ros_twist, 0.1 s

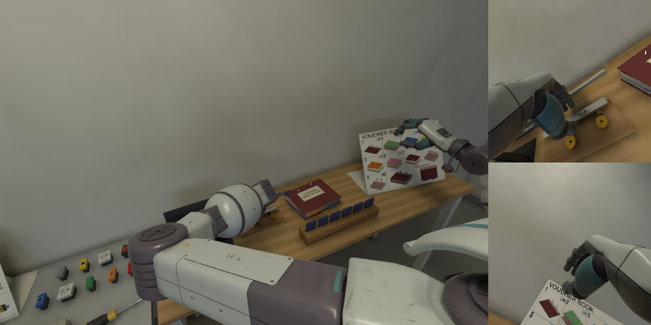R 695 -307 334, 81 14 -57, 56 9 82, 24, tips 21 36 154, 34 80 155, 9 80 155. L 758 292 54, 8 3 -100, -98 -15 -9, 32, tips 21 -31 153, 33 -83 155, 9 -84 154. Base. Camera 10 429 822, 83 -11 -55, -20 -97 -10

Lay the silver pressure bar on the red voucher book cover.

right_twist: {linear: {x: 0.000, y: 0.000, z: 0.000}, angular: {x: 0.00, y: 0.00, z: 0.00}}
right_gripper: {position: 0.024}
right_thumb: {thumb_x: 0.000, thumb_y: 0.000, thumb_z: 0.000}
right_index: {index_x: 0.000, index_y: 0.000, index_z: 0.000}
right_middle: {middle_x: 0.000, middle_y: 0.000, middle_z: 0.000}
left_twist: {linear: {x: 0.002, y: 0.004, z: -0.046}, angular: {x: 0.00, y: 0.00, z: 0.00}}
left_gripper: {position: 0.025}
left_thumb: {thumb_x: 0.000, thumb_y: 0.000, thumb_z: 0.000}
left_index: {index_x: 0.000, index_y: 0.028, index_z: 0.000}
left_middle: {middle_x: 0.000, middle_y: 0.018, middle_z: 0.000}
cmd_vel: {linear: {x: 0.000, y: 0.000}, angular: {z: 0.00}}
